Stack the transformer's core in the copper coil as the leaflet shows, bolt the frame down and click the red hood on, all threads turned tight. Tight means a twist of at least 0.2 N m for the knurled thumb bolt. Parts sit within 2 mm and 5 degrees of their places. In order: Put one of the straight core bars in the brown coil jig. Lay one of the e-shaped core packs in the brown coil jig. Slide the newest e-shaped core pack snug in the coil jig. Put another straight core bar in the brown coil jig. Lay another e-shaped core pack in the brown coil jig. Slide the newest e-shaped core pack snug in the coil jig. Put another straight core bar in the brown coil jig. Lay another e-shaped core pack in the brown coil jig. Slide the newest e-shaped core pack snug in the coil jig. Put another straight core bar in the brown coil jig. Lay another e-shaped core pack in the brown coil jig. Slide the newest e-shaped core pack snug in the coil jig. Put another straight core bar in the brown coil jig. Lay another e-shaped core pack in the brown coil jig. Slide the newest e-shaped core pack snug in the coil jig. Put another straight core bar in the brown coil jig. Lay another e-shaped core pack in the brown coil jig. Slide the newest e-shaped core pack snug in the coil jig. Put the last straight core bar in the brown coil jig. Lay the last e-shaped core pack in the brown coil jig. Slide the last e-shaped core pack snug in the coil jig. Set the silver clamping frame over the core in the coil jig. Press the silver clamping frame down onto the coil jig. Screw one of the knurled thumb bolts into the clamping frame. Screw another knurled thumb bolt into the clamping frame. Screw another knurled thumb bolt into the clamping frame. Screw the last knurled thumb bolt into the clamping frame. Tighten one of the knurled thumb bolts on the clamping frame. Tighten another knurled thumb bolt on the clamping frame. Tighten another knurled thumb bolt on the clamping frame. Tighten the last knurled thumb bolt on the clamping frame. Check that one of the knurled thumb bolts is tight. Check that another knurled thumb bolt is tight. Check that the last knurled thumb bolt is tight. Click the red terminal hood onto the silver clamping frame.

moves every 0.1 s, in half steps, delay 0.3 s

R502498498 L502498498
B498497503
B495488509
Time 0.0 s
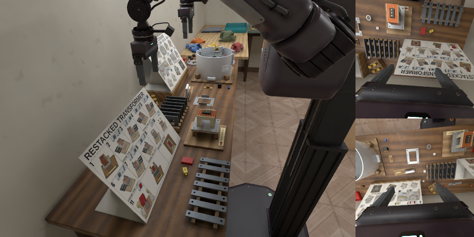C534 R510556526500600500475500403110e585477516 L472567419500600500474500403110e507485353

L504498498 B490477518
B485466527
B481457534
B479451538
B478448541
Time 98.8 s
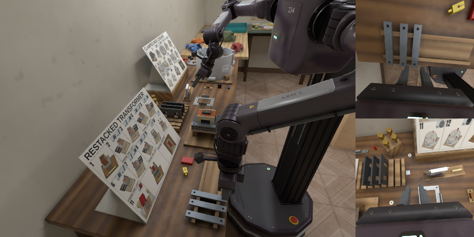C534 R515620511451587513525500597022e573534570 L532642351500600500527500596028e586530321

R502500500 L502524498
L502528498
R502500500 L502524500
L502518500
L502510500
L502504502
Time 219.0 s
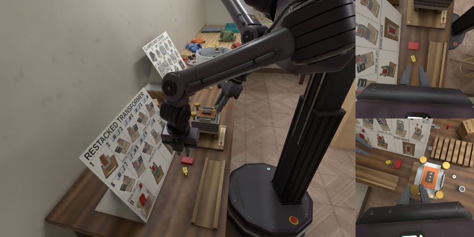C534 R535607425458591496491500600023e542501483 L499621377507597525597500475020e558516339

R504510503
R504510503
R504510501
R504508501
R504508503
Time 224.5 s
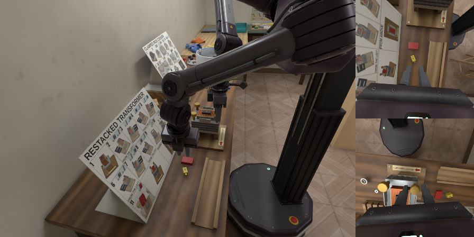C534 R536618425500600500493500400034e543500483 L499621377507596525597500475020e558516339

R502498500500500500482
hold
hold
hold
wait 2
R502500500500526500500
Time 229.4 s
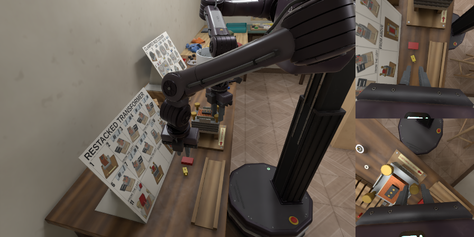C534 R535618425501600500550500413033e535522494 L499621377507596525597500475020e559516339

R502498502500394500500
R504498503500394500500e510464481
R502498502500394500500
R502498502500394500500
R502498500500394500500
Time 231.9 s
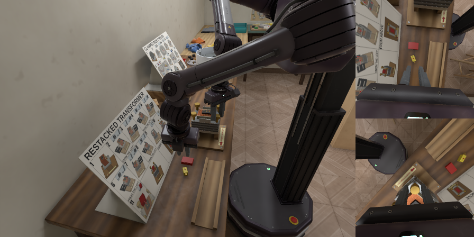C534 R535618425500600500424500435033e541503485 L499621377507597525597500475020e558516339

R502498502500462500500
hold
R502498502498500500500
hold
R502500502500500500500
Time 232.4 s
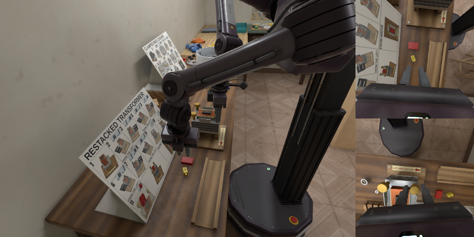C534 R536618425500600501492501400033e543499482 L500621377507596525597500475020e558516339

hold
R504498503500500500484
hold
R502498502
hold
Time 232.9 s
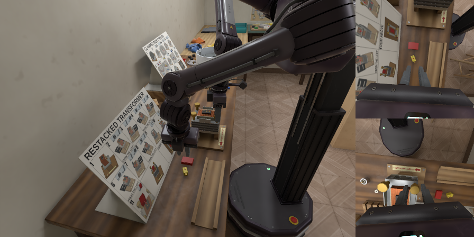C534 R535618425500600500492500400033e543499482 L499621377507596525597500475020e558516339

hold
hold
R502500502500524500500
R502500502500568500500
R502500502500598500500
R502500502500606500500
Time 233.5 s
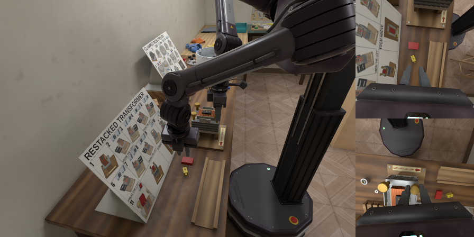C534 R536618425500600500493500400024e543499482 L499621377507596525597500475020e558516339

R502500502500606500500
R502500502500606500500
R502500502500606500500
R504500503500606500500
R504500503500606500500
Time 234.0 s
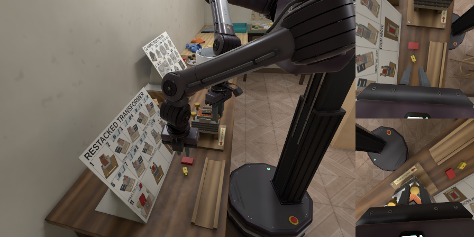C534 R535618425500600500420500439024e539507488 L499621377507596525597500475020e558516339

R504500503500606500500
R504500503500606500500
R506500503500606500500
R506500503500606500500e498512502
R506500503500606500500e501500496
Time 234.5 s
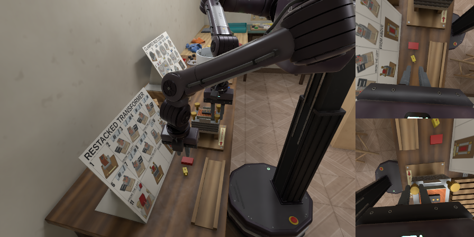C534 R535618425500600500406500535024e536517492 L499621377507596525597500475020e558516339

R506500503500606500500e500500498
R506500503500606500500e500500498
R506500501500606500500e501500494
R506500501500606500500e501500494
R506500501500606500500e501502494
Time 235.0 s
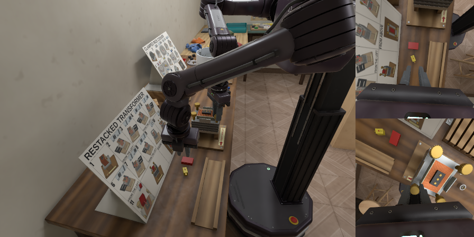C534 R535618425500600500481500598024e536520493 L500622377507596525597500474020e559516339

R506500501500606500500e501496494
R506500499500606500500
R506500499500606500500e498504500
R504500499498606500500e500500498
R504500499498606500500e500496498
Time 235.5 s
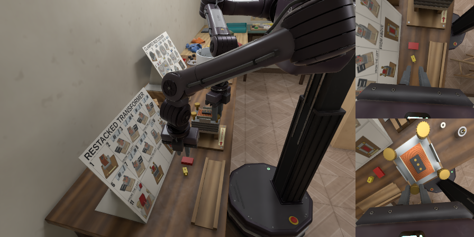C534 R535618426500600500574500568024e536520493 L499621378507597525597500474020e559516339

R504500499498606500500e500504500
R504500499498606500500e500504500
R502500498498606500500e500510500
R502500498500606500500
R502500498500582502500
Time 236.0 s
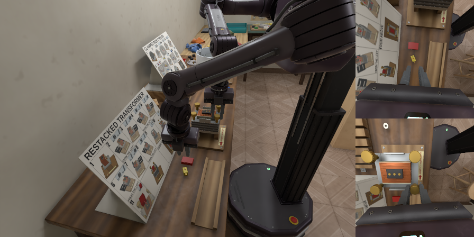C534 R535618426500600501596500473024e536520493 L499621377507597525597500475020e558516339

R502500500498540502500
hold
hold
R502500500500498500510
hold
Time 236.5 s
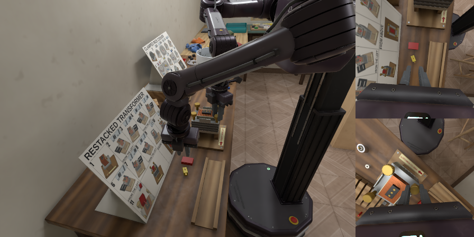C534 R536618426500600500550500413024e535524494 L499621377507597525597500475020e559516339

hold
hold
R502498502500492500500
R502498502500456500500
R502498502500416500500e501474492
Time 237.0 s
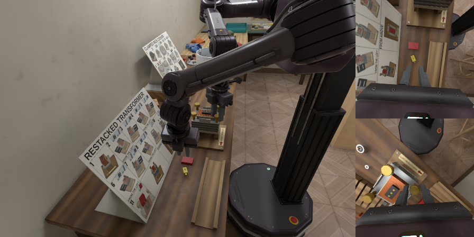C534 R536619425500600500550500413034e535524494 L499621377507596525597500475020e559516339

R502498502500396500500
R504498503500394500500e504468487
R504498503498394500500
R502498502498394500500e509462483
R502498502500394500500
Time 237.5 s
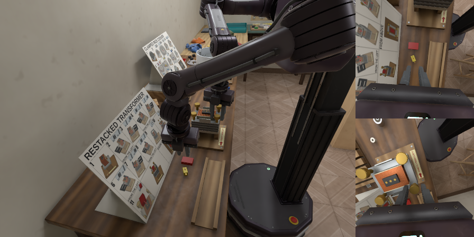C534 R536619425500600500592500460034e536520493 L499621377507596525597500475020e558516339

R502498500500394500500
R502498500500394500500
R502498502500394500500
R502498502500394500500e514466480
R504498503498394500500e508480487
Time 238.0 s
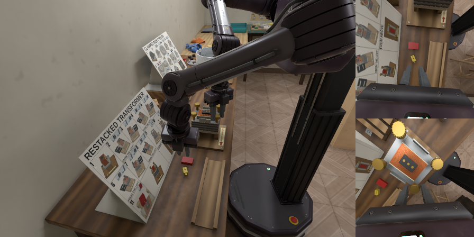C534 R535619425500600500582500557034e538510489 L499621377507596525597500475020e558516339

R504498503498394500500e505490493
R502500502500394500500e503496494
R502500502500394502500e498506500
R502498500498394500500e495510503
R502498502500394500500e500502498
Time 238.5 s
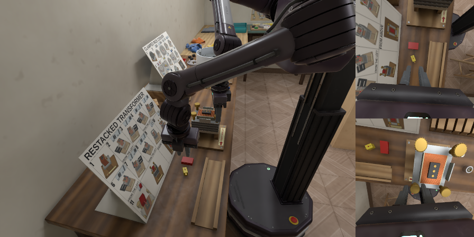C534 R536619425500600500495500600034e541503485 L499621377507597525597500475020e558516339

R502498502500394500500e500502498
R504498503500394500500e498506500
R502500502500394500500e501498496
R502500502500394500500e501500496
R502498502500394500500e498506502
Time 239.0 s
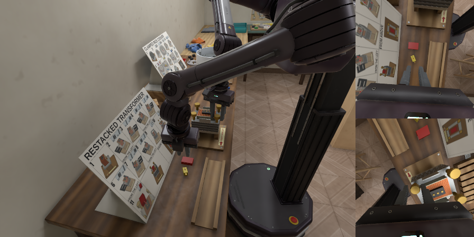C534 R536618425500600500413500549034e541504485 L499621377507596525597500475020e558516339

R502498502498392500500e497506504
R502500502498392500500e500502498
R502498502500394500500e501500496
R504498503500394500500e503496492
R504498501500394500500
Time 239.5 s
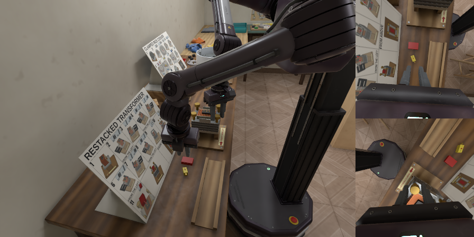C534 R535619425500600500413500451034e541504486 L499621377507596525597500475020e558516339

R504498501500402500500
R502498502500440500500
R502500502500478500500
hold
R502498502
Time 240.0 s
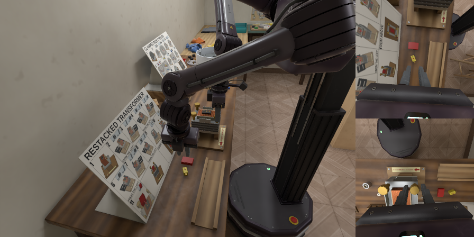C534 R536618425500600500488500401034e543500483 L499621377507596525597500475020e558516339

R502498502500502500483
hold
hold
hold
hold
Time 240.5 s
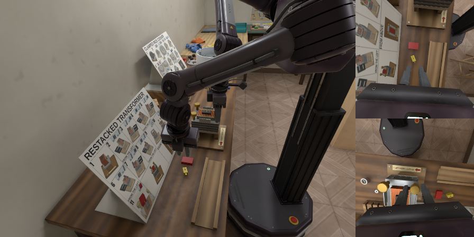C534 R535619425500600501492501400034e543499482 L499621377507597525597500475020e558516339

hold
R502498500498506502500
R502498500498544502500
R502498500500586500500
R502498500500604500500
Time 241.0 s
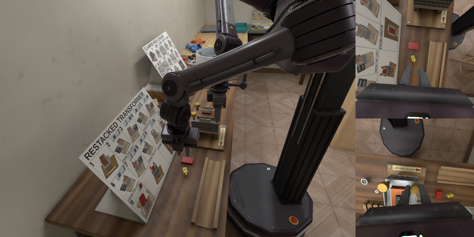C534 R535619425500600501492501400024e543499482 L499621377507596525597500475020e558516339

R502498502500606500500
R504498503498606500500
R504498503498606500500
R504498503500606500500
R504498503500608500500
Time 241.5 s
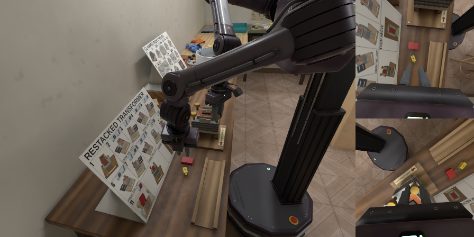C534 R535619425500600500421500439024e540506486 L499621377507596525597500475020e558516339

R504498503500608500500
R504498503500606500500
R504498503500606500500
R504498503500606500500e497524506
R504498503500606500500e501504496
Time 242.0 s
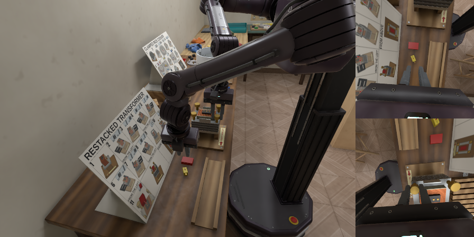C534 R535619425500600500407500536024e536516492 L499621377507596525597500475020e559516339

R506498501500606500500e501496496
R506498501500606500500e501500496
R506498501500606500500e501500496
R506498501500606500500e501502496
R506498501500606500500e501498496
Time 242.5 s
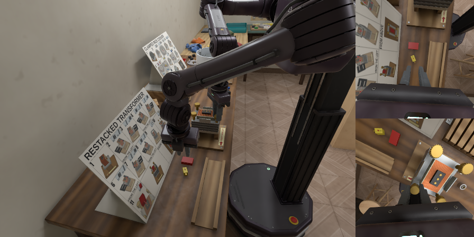C534 R535619425500600500481500598024e536520493 L499621377507596525597500475020e559516339

R506498501500606500500
R504498501500606500500e501500494
R504498501500606500500e501496494
R504498501500606500500e501498496
R504498501500606500500e501502496
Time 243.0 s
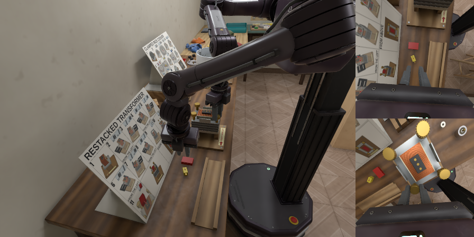C534 R535619426500600500574500568024e536521494 L499621377507596525597500475020e559516339

R504498501500606500500e501502496
R504498501500606500500e500506498
R504498501500606500500e501502496
R504498501500606500500
R504498501500598500500
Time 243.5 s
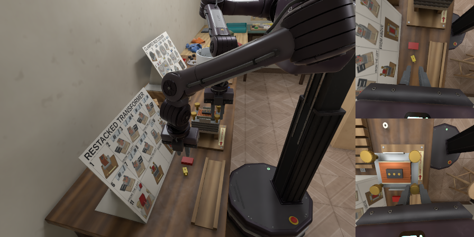C534 R535619426500600500596500473024e536520493 L499621377507597525597500474020e559516339

R502498500500562500500
hold
hold
hold
R502498500500500500510
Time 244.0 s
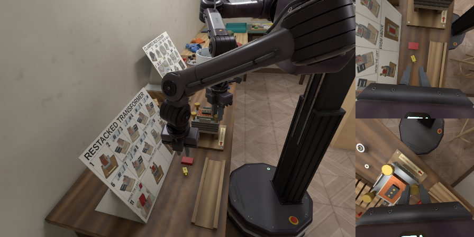C534 R535619426500600500550500413024e535524494 L499621378507597525597500475020e559516339

R502498500500500500509
hold
hold
R502500502500492500500
R501500504500456500500e501482494
R501498504500416502500
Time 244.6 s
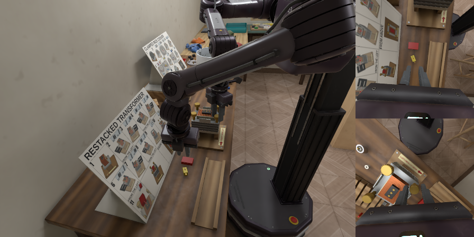C534 R535619425500600500550500413033e535524494 L499621377507596525597500475020e559516339

R504498503500396500500
R504498501500394500500e504470489
R502498502500394500500
R502498502500394500500e506466487
R504500503500394500500
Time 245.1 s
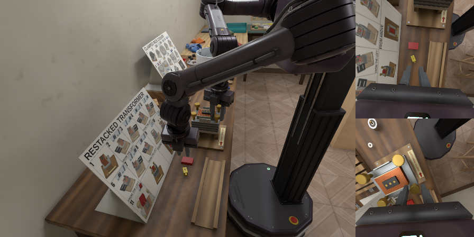C534 R535619425500600500587500451033e536520493 L499621377507597525597500475020e558516339

R502498502500394500500e511464482
R502498502500394500500
R504498503500394500500
R502498502498394500500
R502498502498394500500e508482489
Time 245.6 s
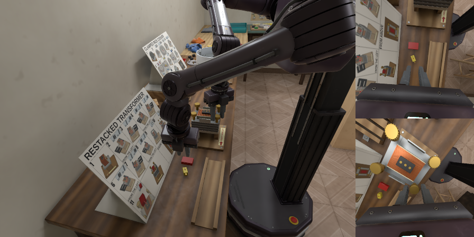C534 R535619425500600500588500548033e538510489 L499621377507597525597500474020e558516339

R502498502500394500500e503494492
R502498502500394500500e501500494
R502500502500394500500e498504498
R502500502500394500500e498506498
R504498501500394500500e500502498
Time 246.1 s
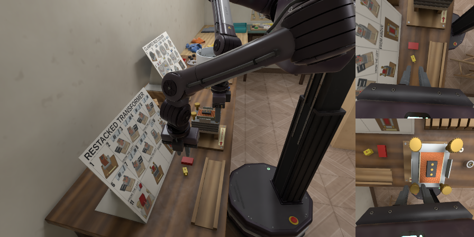C534 R535619425500600500505500600033e541504486 L499621377507596525597500475020e558516339

R504498501498392500500e500500498
R502498502498394500500e498506502
R501498504500394500500e500502498
R502500502500394500500e501500496
R502498500500394500500e498504500
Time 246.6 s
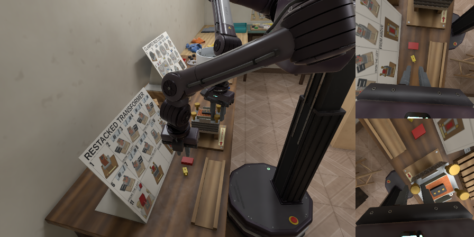C534 R536619425500600500418500557033e541504485 L499621377507596525597500474020e558516339

R502498500500394500500e500502498
R502500502500394500500e501502496
R504498503500394500500e498504500
R504498503498394500500
R502500502498394500500
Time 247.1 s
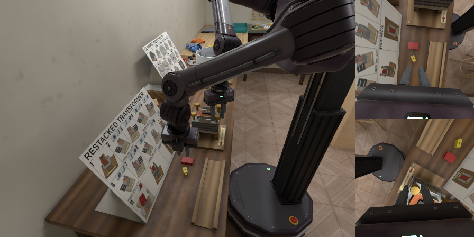C534 R535619425500600500408500460033e541504485 L499621377507597525597500475020e558516339

R502498502500400500500
R504498503500438500500
R504498503500480500500
hold
R500498502500500500500
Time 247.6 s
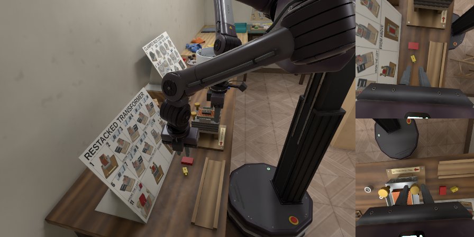C534 R535619425500600500483500401033e543499482 L499621377507597525597500475020e558516339

hold
hold
R504500503500500502484
hold
hold
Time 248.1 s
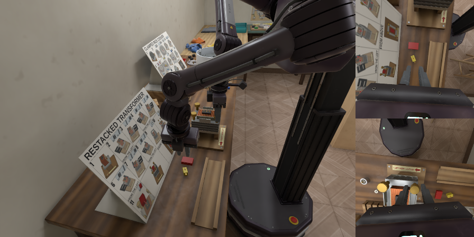C534 R535619425500600500493500400033e544498482 L499621377507597525597500475020e558516339

hold
hold
hold
R502498502500508500500
R502498500500546500493
